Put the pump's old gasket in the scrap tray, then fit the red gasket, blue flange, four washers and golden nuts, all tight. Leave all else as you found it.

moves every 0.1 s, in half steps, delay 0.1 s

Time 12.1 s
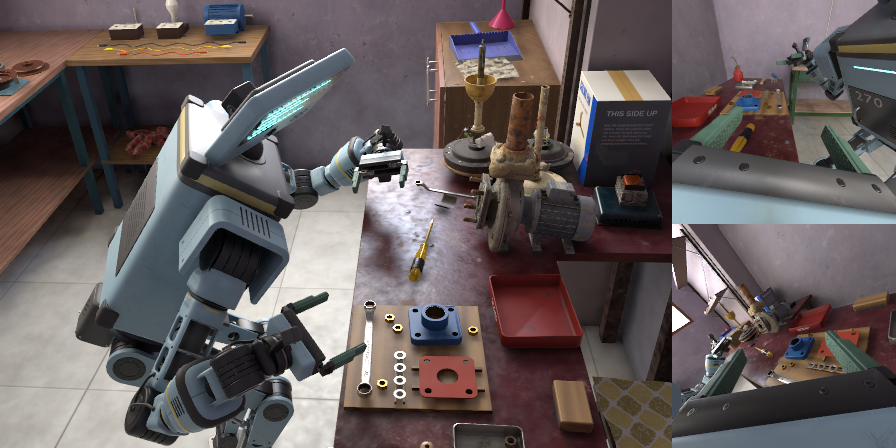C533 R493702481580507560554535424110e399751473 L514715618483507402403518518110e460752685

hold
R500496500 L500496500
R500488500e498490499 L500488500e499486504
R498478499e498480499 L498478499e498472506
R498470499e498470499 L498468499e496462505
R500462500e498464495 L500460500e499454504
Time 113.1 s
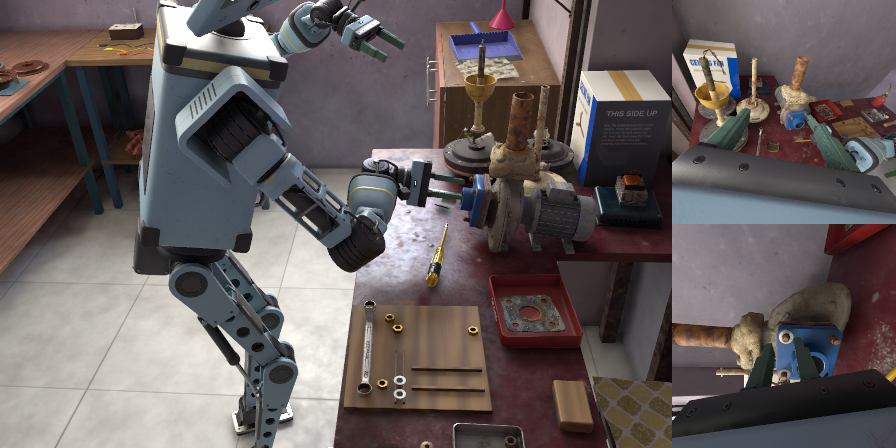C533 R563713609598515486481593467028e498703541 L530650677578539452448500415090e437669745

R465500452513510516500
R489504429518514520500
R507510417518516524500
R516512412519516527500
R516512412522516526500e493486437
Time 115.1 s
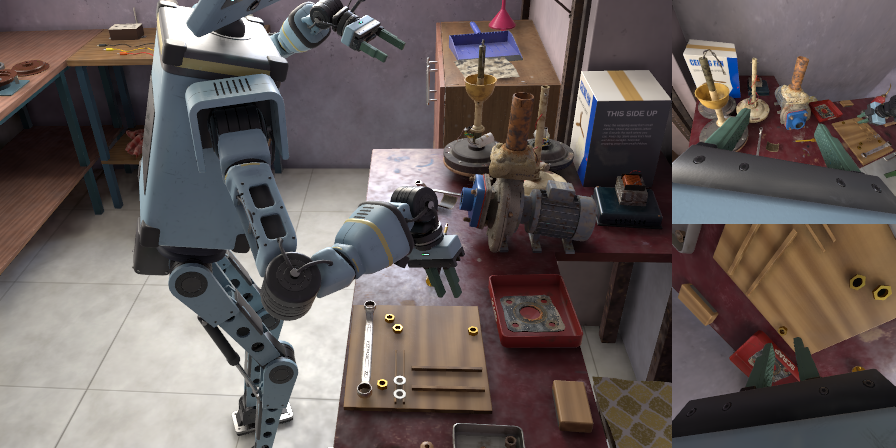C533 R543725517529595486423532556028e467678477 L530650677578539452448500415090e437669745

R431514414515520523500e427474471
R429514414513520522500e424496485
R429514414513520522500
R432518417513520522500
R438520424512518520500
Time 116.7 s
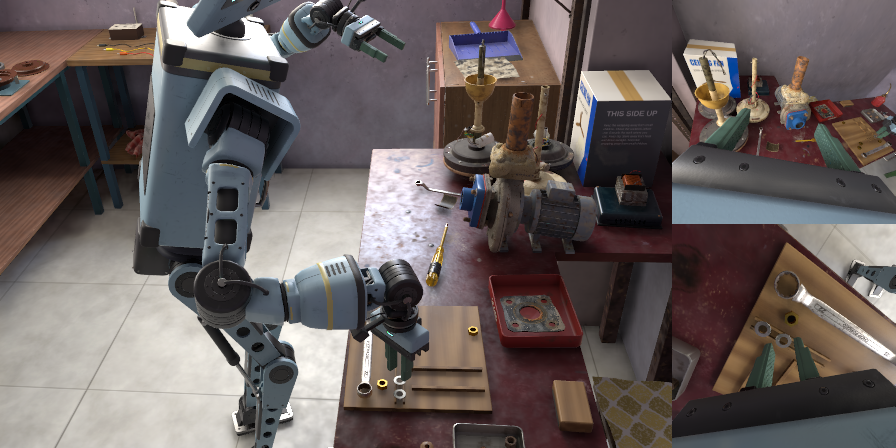C533 R518743487500600500436500577028e442680475 L530650677578539452448500415090e437669745

R502512501
R500512500
R500510500
R500510500
R500512500
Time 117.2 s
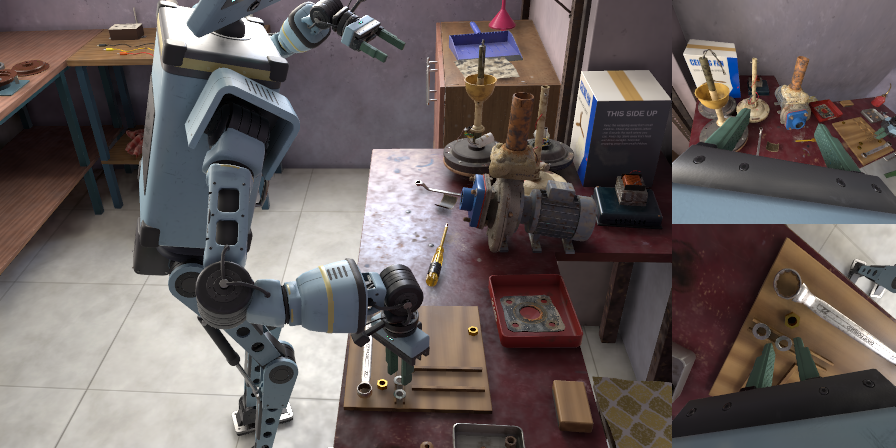C533 R518746487500600500436500577028e442681476 L530650677578539452448500415090e437669745

R500512500
R500510500
R500508500
hold
R500500500
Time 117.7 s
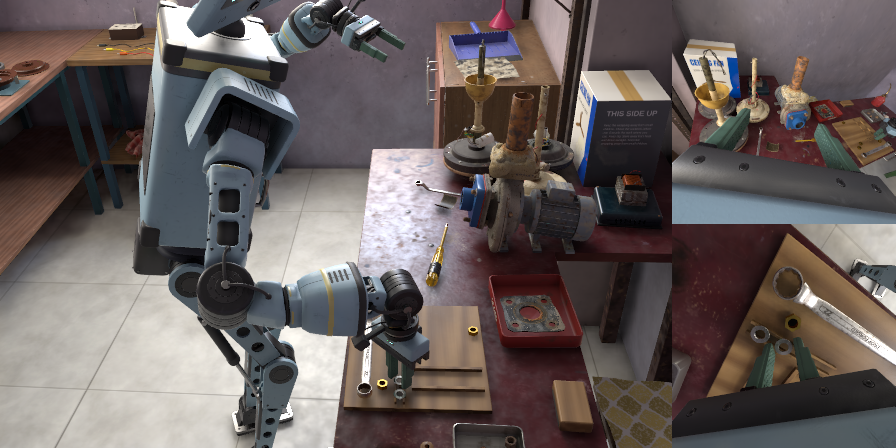C533 R518748487500600500436500577028e443682476 L530650677578539452448500415090e437669745

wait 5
R500500500500500500496
hold
R500500500500500500496
hold
R500500500500500500496
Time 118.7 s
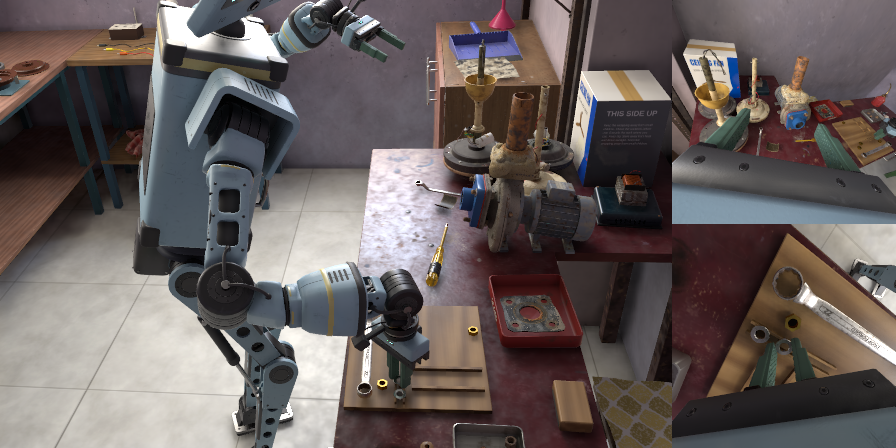C533 R518748487500600500436500577022e443682476 L530650677578539452448500415090e437669745

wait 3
R500476500
R502450501
R506436507500498500500
R512436518499494497500
R531452542495488491500
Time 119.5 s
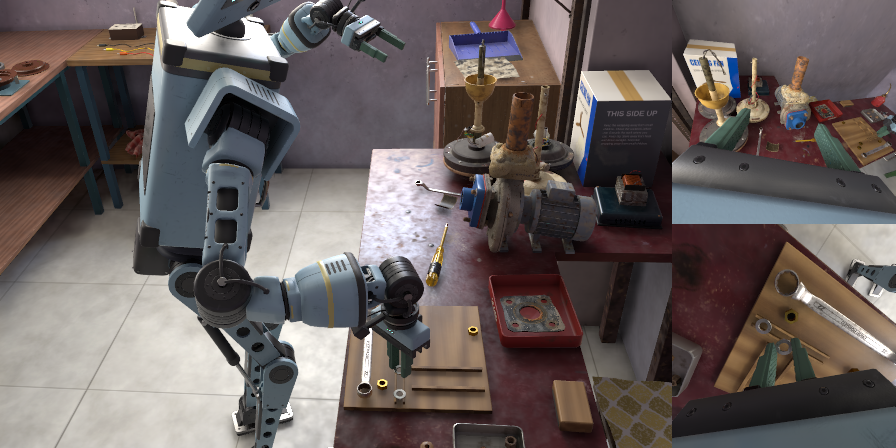C533 R519737488501600500435501576022e443678474 L530650677578539452448500415090e437669745

R548474569494484487500
R561486584491480484500
R565492592491478484500
R566494595492476482500e575502512
R566496595492476482500e571522526
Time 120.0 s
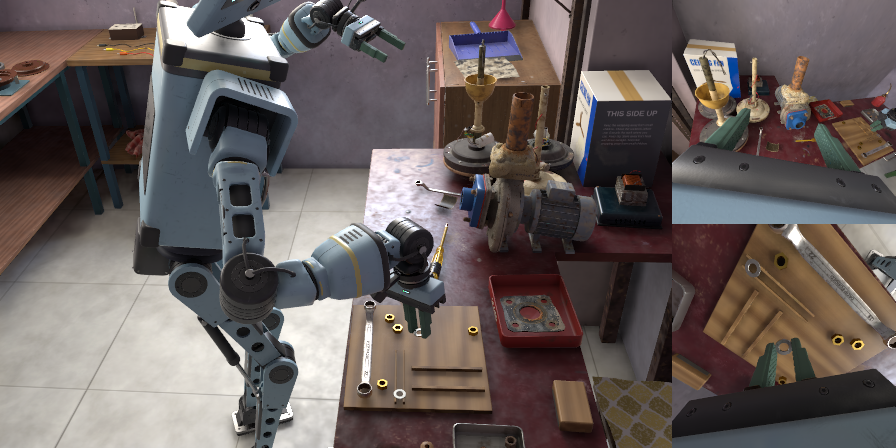C533 R535731510515599493423517561022e460676475 L530650677578539452448500415090e437669745

R564496594492476482500e568540540
R563496596490476481500e564552551
R560496599489476478500e560558560
R555494601487478478500
R546496602485478479500
